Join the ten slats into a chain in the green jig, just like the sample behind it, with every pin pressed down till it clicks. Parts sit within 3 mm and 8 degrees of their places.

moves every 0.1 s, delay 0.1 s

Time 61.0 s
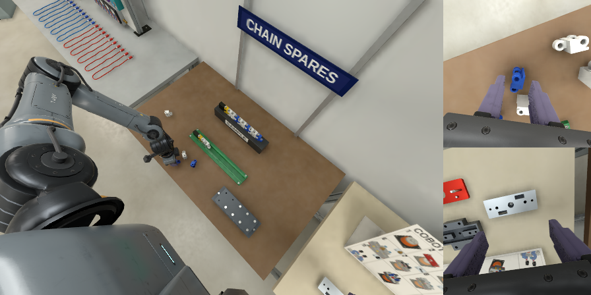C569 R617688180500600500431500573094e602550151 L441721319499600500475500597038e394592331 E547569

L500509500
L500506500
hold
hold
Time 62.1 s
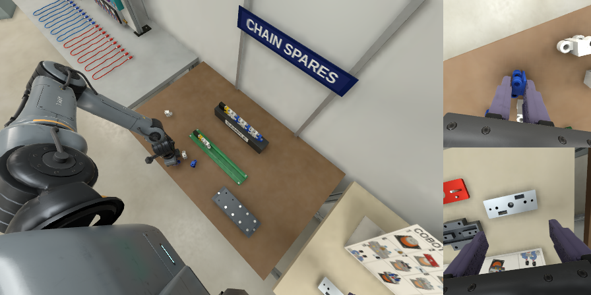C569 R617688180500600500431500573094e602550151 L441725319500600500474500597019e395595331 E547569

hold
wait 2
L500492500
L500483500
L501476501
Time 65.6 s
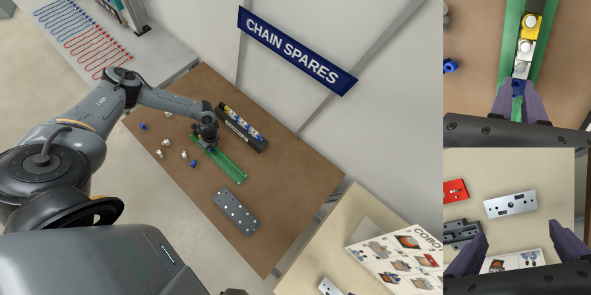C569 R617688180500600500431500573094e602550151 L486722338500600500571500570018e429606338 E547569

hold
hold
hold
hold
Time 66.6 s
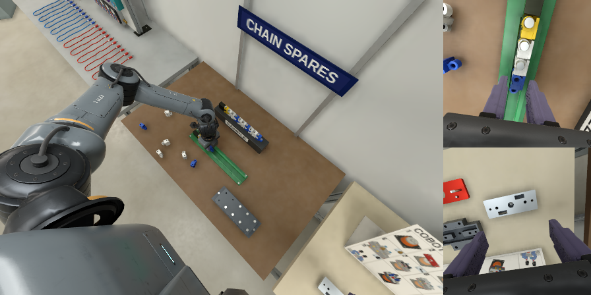C569 R617688180500600500431500573094e602550151 L486719338500600500571500570030e428603339 E547569

L508493474
L511498461
L513500449
L514500445
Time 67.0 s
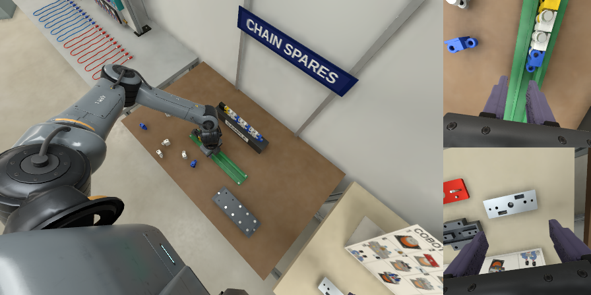C569 R617688180500600500431500573094e602550151 L489716327500600500571500570030e429604338 E547569

L515500443
L515500443e526517491
L515500442e529519488
L515500443e531520485
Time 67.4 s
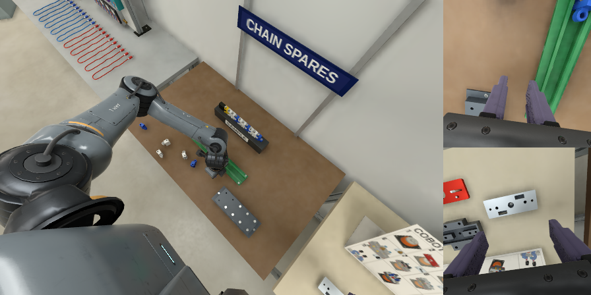C569 R617688180500600500431500573094e602550151 L496716299500600500571500570030e438611335 E547569

L515501442e533521481
L514501443e534522477
L513502448e532521476
L511503455e527518476
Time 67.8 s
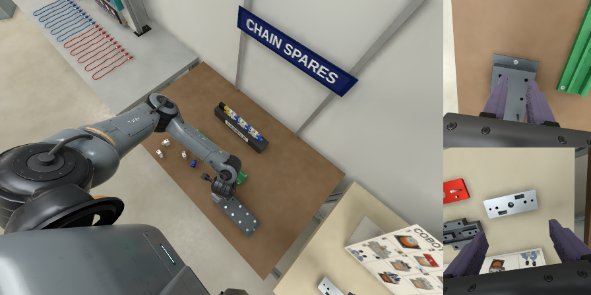C569 R617688180500600500431500573094e602550151 L503716274500600500571500570030e452621327 E547569

L508502470e519511482
L504502483
L502501493
hold
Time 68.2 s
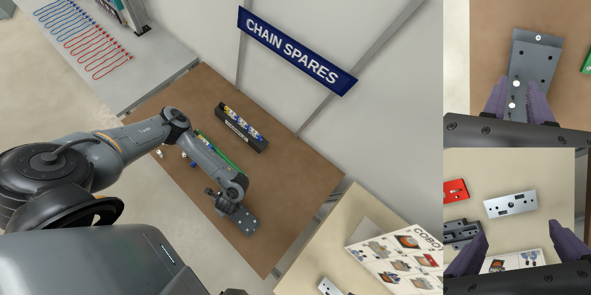C569 R617688180500600500431500573094e602550151 L506717263500600500571500570030e461626319 E547569

hold
hold
L500505501
L500510501
L500510500
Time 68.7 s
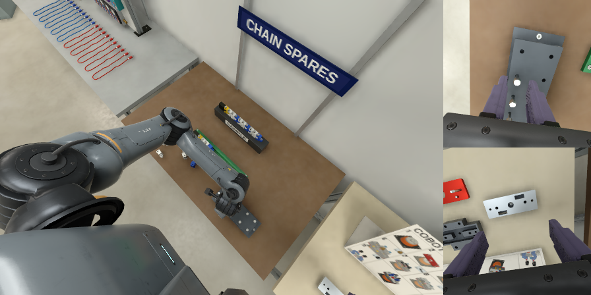C569 R617688180500600500431500573094e602550151 L506718263500600500571500570030e461627318 E547569

L500507499
L500504500
hold
L500500500
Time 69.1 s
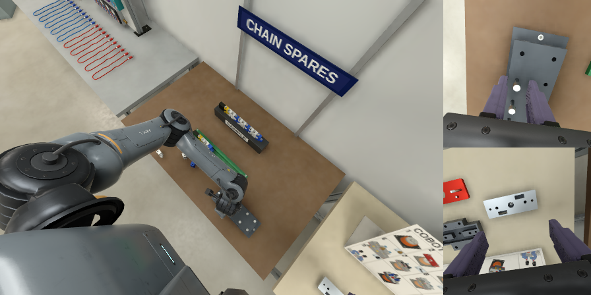C569 R617688180500600500431500573094e602550151 L506721263500600500571500570030e461628317 E547569

L500500499500500500470
hold
L500500500
hold
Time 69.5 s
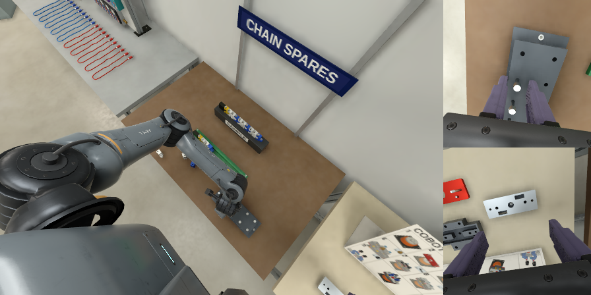C569 R617688180500600500431500573094e602550151 L506721263500600500571500570030e461628317 E547569

hold
hold
hold
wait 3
L500492500
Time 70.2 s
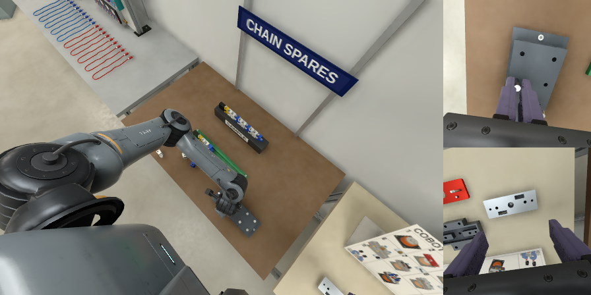C569 R617688180500600500431500573094e602550151 L506721263500600500571500570010e461628317 E547569

L500482500
L500473502e506489509
L499469505e513480515
L496476516e509472522
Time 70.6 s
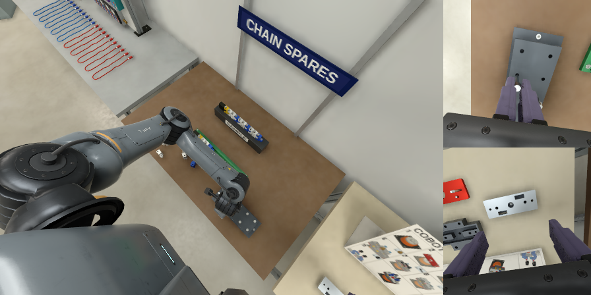C569 R617688180500600500431500573094e602550151 L506714263500600500571500570010e462625319 E547569

L492486529e494473525
L487494544e473476528
L484498555e459478528
L482500561e453477525
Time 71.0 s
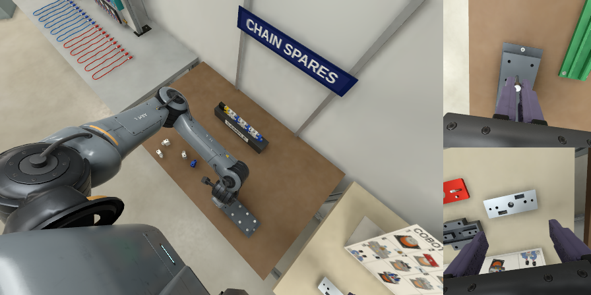C569 R617688180500600500431500573094e602550151 L503707275500600500571500570010e459614330 E547569

L482500563e451480519
L483500563e454480515
L482501563e460480511
L482500564500499499500e466479508
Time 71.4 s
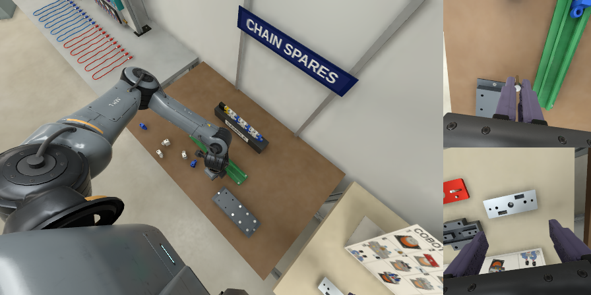C569 R617688180500600500431500573094e602550151 L495707302499600500571501570010e439605338 E547569

L482501563
L484502557
L486503549
L491502534
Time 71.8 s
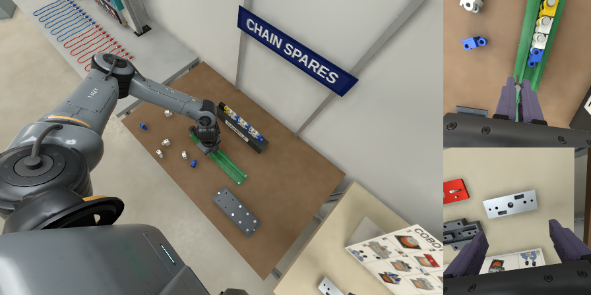C569 R617688180500600500431500573094e602550151 L488707326500600499571500571010e426597341 E547569

L495501520
L498501508
hold
hold
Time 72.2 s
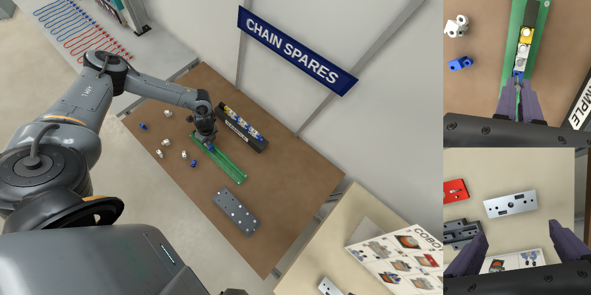C569 R617688180500600500431500573094e602550151 L484708340500600500571500571010e423595341 E547569

hold
L500500500
L500502500
L501505499
L501507499
L501508500
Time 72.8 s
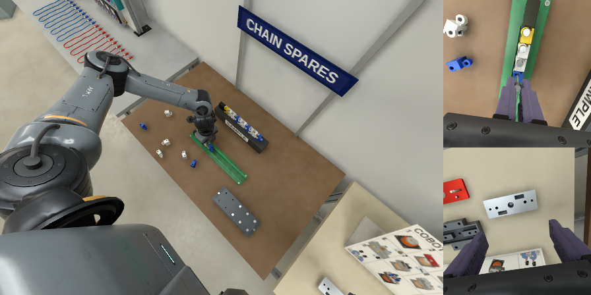C569 R617688180500600500431500573094e602550151 L484709339500600500571500571010e424596341 E547569

L500509500
L500510500
L500510500
L500507500
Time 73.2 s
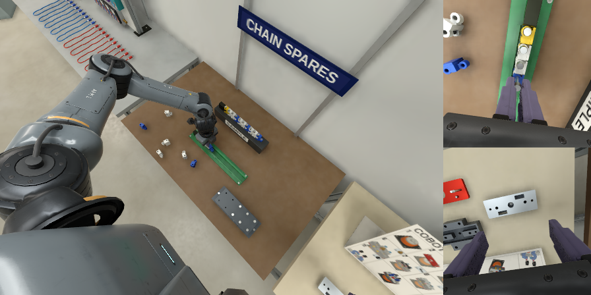C569 R617688180500600500431500573094e602550151 L484713339500600500571500571010e425598340 E547569

L500505500500500499510
hold
hold
hold
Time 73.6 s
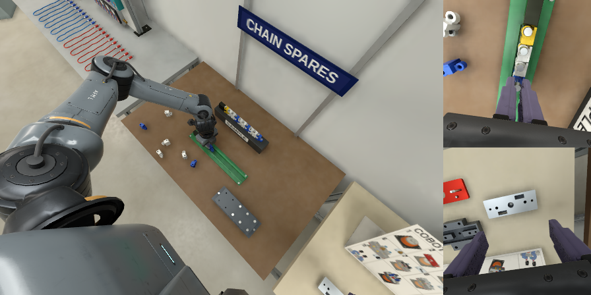C569 R617688180500600500431500573094e602550151 L484715339501600499571500571012e426599340 E547569

hold
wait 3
L499494500500500501500
L499489500500500501479
L500492501
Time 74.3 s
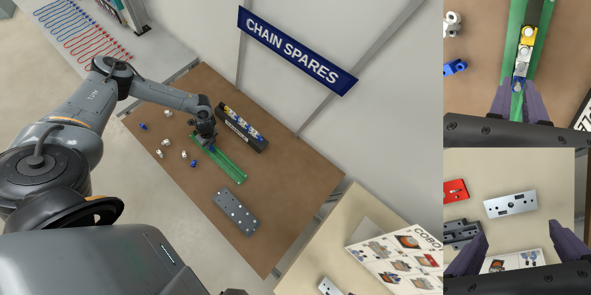C569 R617688180500600500431500573094e602550151 L484714339500600499571500571020e425599340 E547569

hold
hold
hold
hold
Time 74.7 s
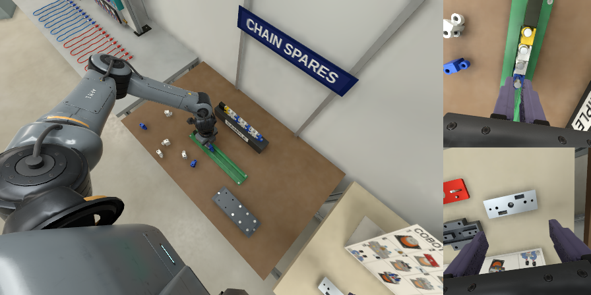C569 R617688180500600500431500573094e602550151 L484712339500600500571500571007e425598340 E547569

hold
hold
L500505500
L500511500
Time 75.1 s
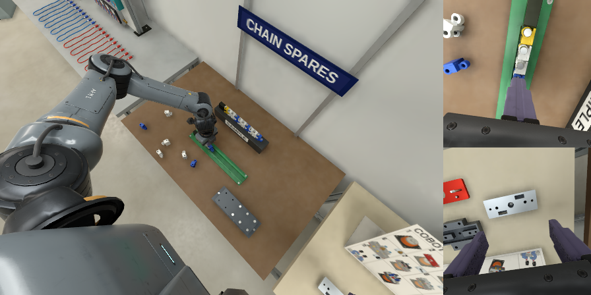C569 R617688180500600500431500573094e602550151 L484712339500600500571500571000e425598340 E547569

L500513499
L500514499e507504499
L499514499
L500512499
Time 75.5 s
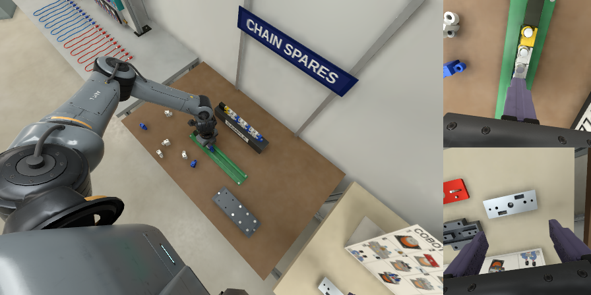C569 R617688180500600500431500573094e602550151 L484717339500600499571500571000e427600340 E547569

hold
L499507499
hold
hold
L499502499501500500500
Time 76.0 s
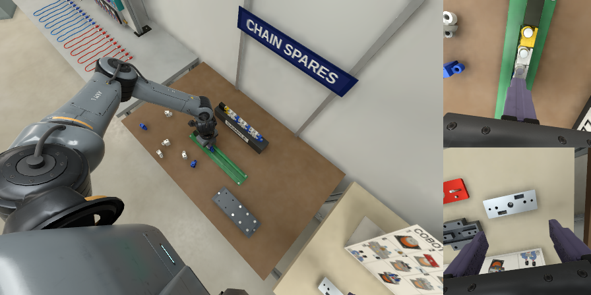C569 R617688180500600500431500573094e602550151 L484718339500600499571501571000e428600340 E547569

L499498499501500500538
L499495499
L496493500
L484495499500501500500
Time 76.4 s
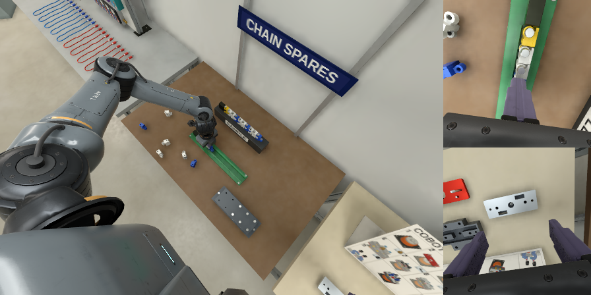C569 R617688180500600500431500573094e602550151 L484717339500600500571500571000e427599340 E547569

L470499496
L453501494500502500500
L441500492500503500500
L435500492500503500500
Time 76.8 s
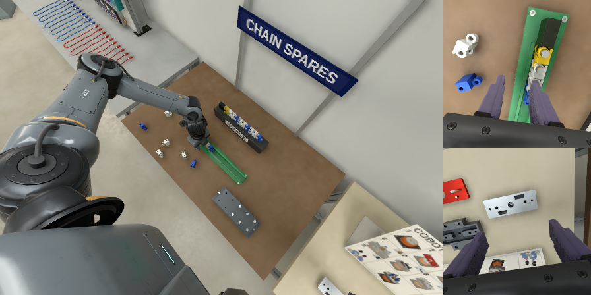C569 R618688180500600500431500573094e602550151 L472716338500600500572500569038e416596339 E547569

L434500492500503500500
L434501492500503500500
L434502492499502500500
L439504492500502500500
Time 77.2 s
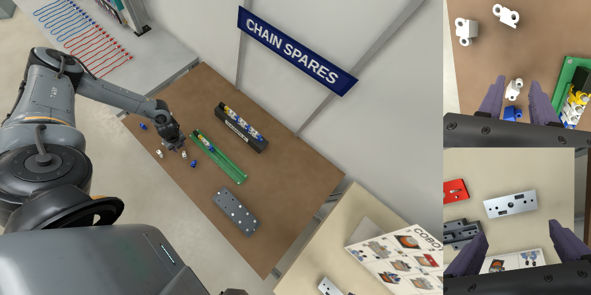C569 R617688180500600500431500573094e602550151 L443716334499600500575500566038e396587334 E547569

L448506493500502500500
L465505495500502500500
L480504498
L492502499
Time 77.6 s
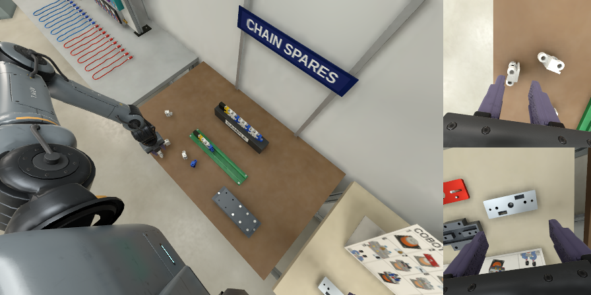C569 R617688180500600500431500573094e602550151 L420718331499600500577500563038e386581328 E547569

hold
L500500500
hold
L500501500
L501506500
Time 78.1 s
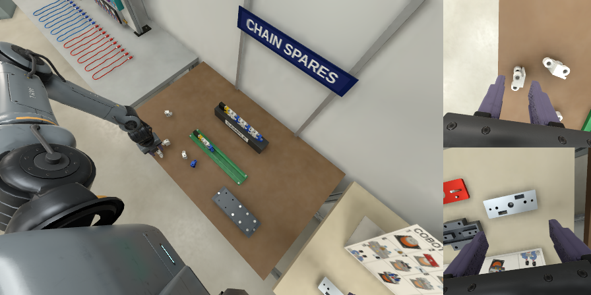C569 R617688180500600500431500573094e602550151 L418718331499600500577500563038e385580328 E547569

L502510500
L502512499
L501512500500500499500
L500509500
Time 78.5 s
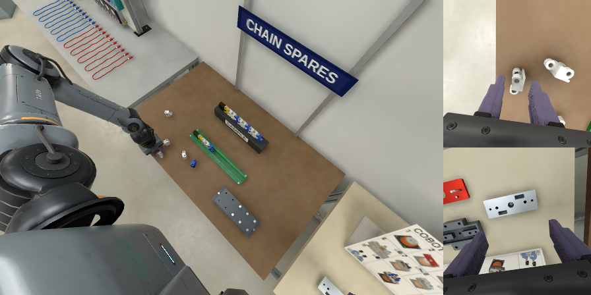C569 R617688180500600500431500573094e602550151 L419723331500600500577500563038e387583329 E547569

L499506500
L500503500
hold
L500500500500500500462
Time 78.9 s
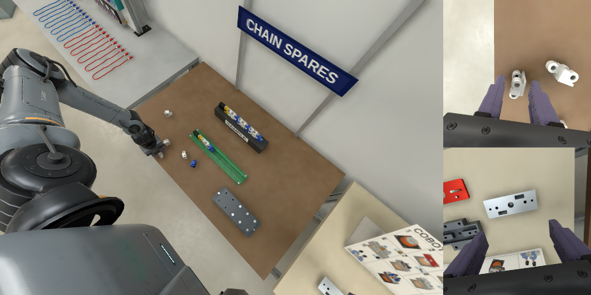C569 R617688180500600500431500573094e602550151 L419725331500600500577500563038e389585329 E547569

hold
hold
hold
hold
hold
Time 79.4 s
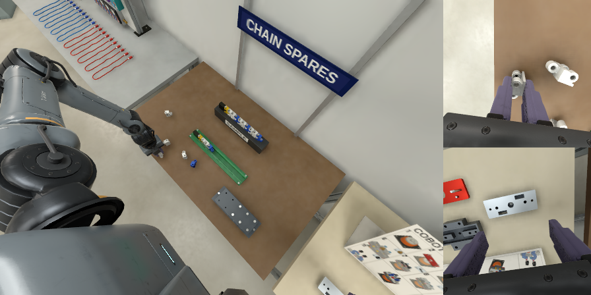C569 R617688180500600500431500573094e602550151 L419725331500600500577500563019e389585329 E547569

hold
hold
L501494500
L504488500
L515481500
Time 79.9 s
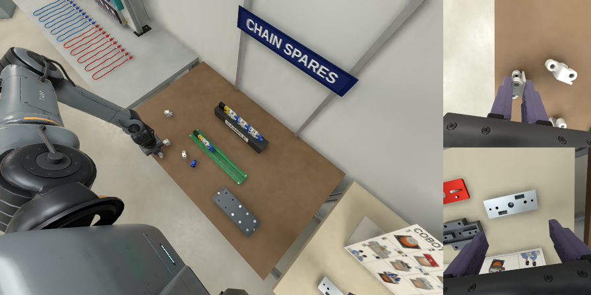C569 R617688180500600500431500573094e602550151 L419723331500600500577500563018e388585329 E547569

L529477500500499500500
L544480500500498500500
L555486499499498501500e522510513
L562493498499498501500e532517517
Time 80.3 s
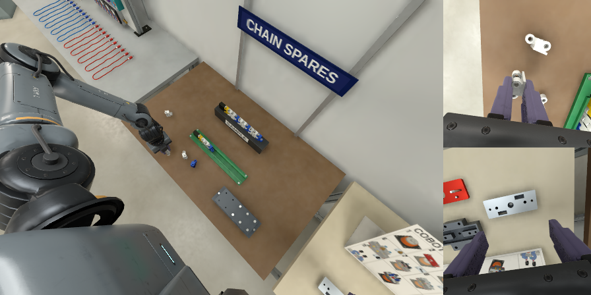C569 R617688180500600500431500573094e602550151 L434715330500600500576500565018e388582330 E547569

L564498499500498500500e539521517
L562500498500498500500
L562500499500498500500
L563500498500498500500
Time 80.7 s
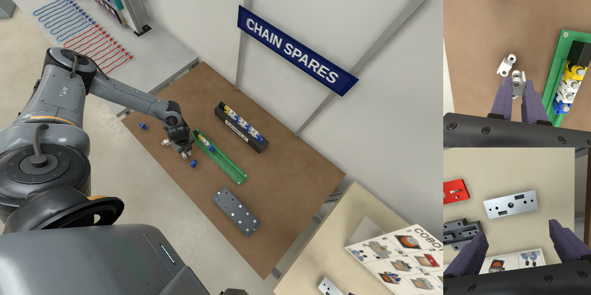C569 R617688180500600500431500573094e602550151 L461713330500600500574500567018e405591337 E547569

L563500498500498500500
L557500498500498500500
L549501499500498500500
L533505499
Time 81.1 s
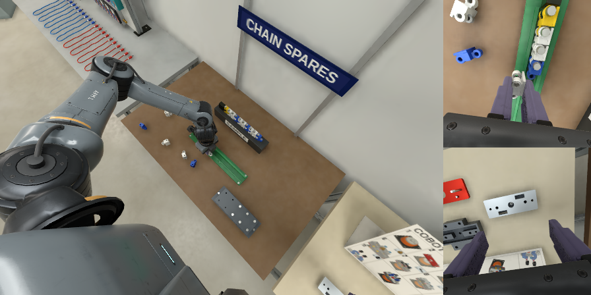C569 R617688180500600500431500573094e602550151 L487713329500600499572500569018e425599340 E547569

L519508499
L508508500
L502506500
L499504500
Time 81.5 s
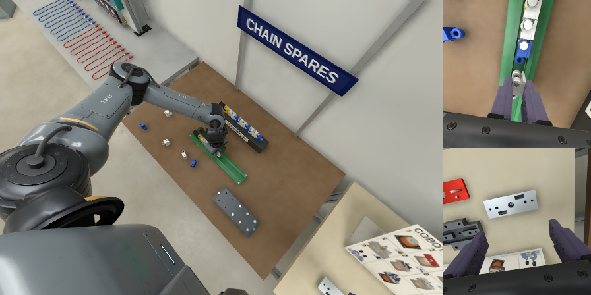C569 R617688180500600500431500573094e602550151 L495716329500600500572500570018e435603339 E547569

hold
L500500500
hold
L500501500
L500505501500499500500
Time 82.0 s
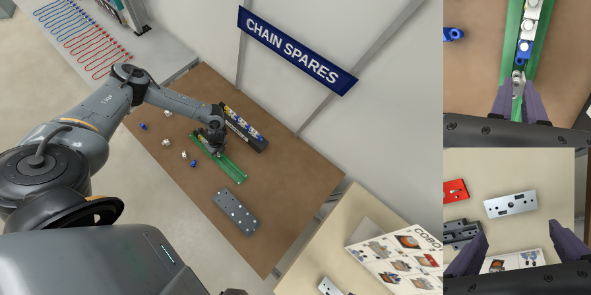C569 R617688180500600500431500573094e602550151 L495717329500600500572500570018e435604339 E547569

L500510501
L499512502
L498511503
L494506506e500497501
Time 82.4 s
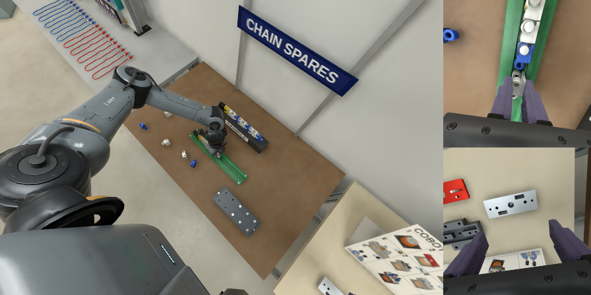C569 R617688180500600500431500573094e602550151 L495721330500600500571500570018e436605338 E547569

L491502508e496495502
L491500509
L493500507
L496500504
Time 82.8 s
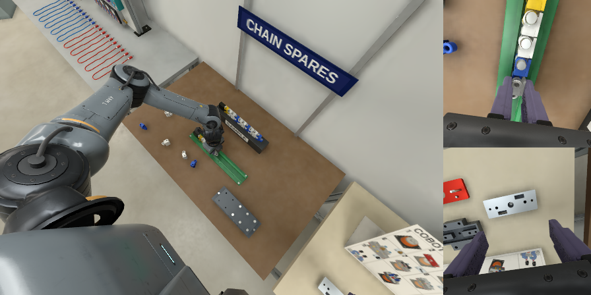C569 R617688180500600500431500573094e602550151 L491722333500600500571500570018e435605338 E547569

L498500503500500500512
L499500501
hold
hold
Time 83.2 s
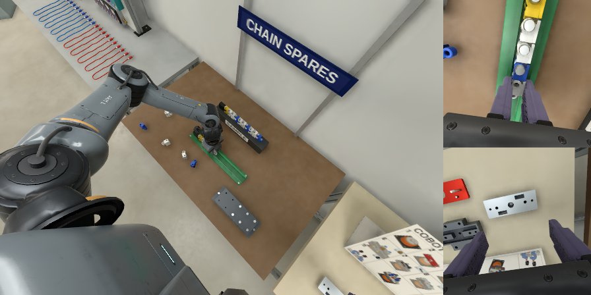C569 R617688180500600500431500573094e602550151 L490722334500600500571500570026e434604339 E547569

hold
hold
L500493500
L501486499
L503485495
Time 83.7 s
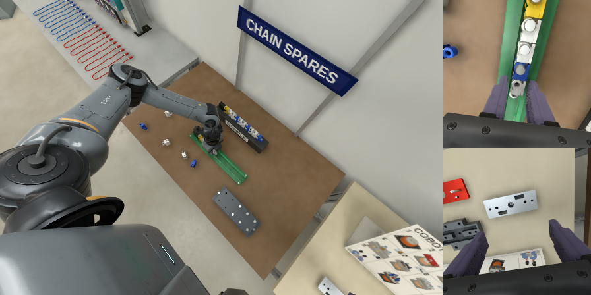C569 R617688180500600500431500573094e602550151 L490721334500600500571500570030e433604339 E547569

L506488486
L513493470
L521498455
L526500443
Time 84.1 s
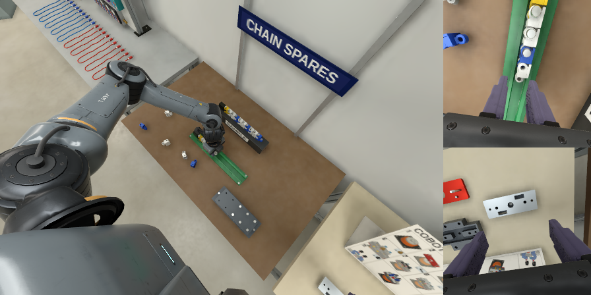C569 R617688180500600500431500573094e602550151 L493716327500600500571500571030e434603339 E547569

L528500438e537518489
L530500436e543519485
L530500436e545521479
L529501435
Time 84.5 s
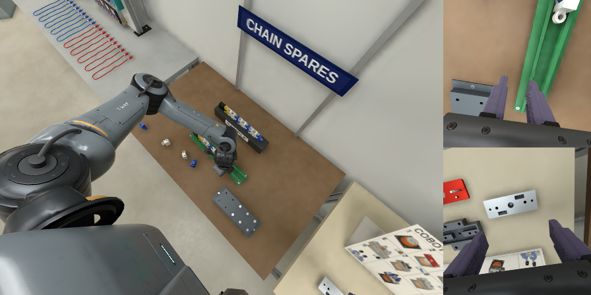C569 R617688180500600500431500573094e602550151 L506716301500600500571500570030e449611334 E547569

L528501437
L526501442
L523502449
L516503465
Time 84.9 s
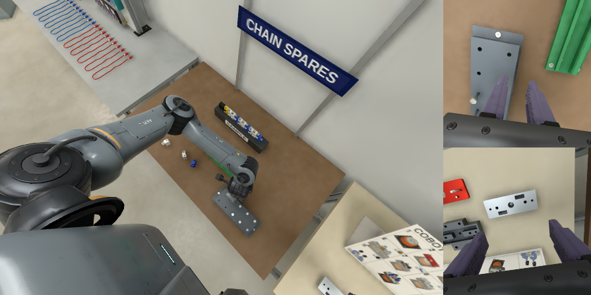C569 R617688180500600500431500573094e602550151 L518716274500600500571500570030e468620322 E547569

L509502481
L503501494
L501500498
hold
